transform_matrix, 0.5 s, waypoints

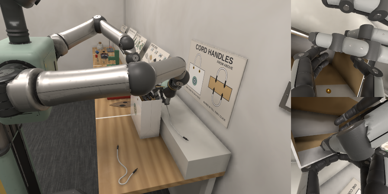R 646 82 210, -8 67 -74, -5 74 67, 0, tips 0 -10 130, 23 77 145, 0 4 131, -23 78 145. L 596 82 211, 42 -28 -86, 25 -88 41, 55, tips 0 37 145, 23 -37 146, 0 -36 147, -23 -36 147. Base. Camera 299 -759 659, 26 86 -45, 96 -27 4
right matrix: -0.996 -0.051 -0.078 0.646 -0.090 0.738 0.669 0.082 0.023 0.673 -0.739 0.210; gripper: 0.000; thumb: 0.000 -0.010 0.130; index: 0.023 0.077 0.145; middle: 0.000 0.004 0.131; ring: -0.023 0.078 0.145
left matrix: 0.871 0.249 0.424 0.596 0.389 -0.876 -0.285 0.082 0.300 0.413 -0.860 0.211; gripper: 0.055; thumb: 0.000 0.037 0.145; index: 0.023 -0.037 0.146; middle: 0.000 -0.036 0.147; ring: -0.023 -0.036 0.147
base: 0.000 0.000 0.000

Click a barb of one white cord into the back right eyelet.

right matrix: -0.994 -0.053 -0.092 0.644 -0.101 0.737 0.668 0.085 0.032 0.674 -0.738 0.209; gripper: 0.001; thumb: 0.000 0.008 0.116; index: 0.023 0.077 0.146; middle: 0.000 -0.023 0.106
left matrix: 0.866 0.253 0.431 0.597 0.396 -0.874 -0.282 0.084 0.306 0.415 -0.857 0.211; gripper: 0.058; thumb: 0.000 0.039 0.146; index: 0.023 -0.032 0.147
